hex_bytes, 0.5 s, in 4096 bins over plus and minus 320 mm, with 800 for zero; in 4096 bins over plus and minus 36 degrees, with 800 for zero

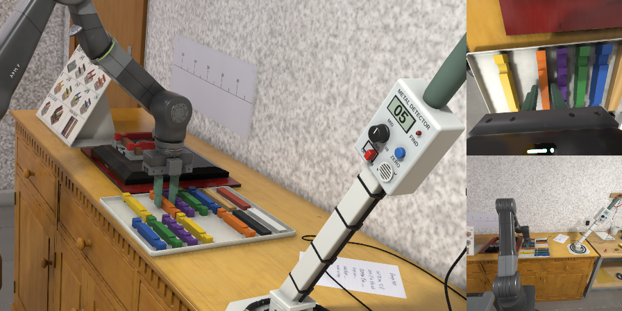R -111 535 1434, 0 100 0, 86 0 51, 26. Base. Camera 559, 3 27 96, 99 -10 0

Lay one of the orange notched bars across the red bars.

7FD8048107EF803800EC7800800800
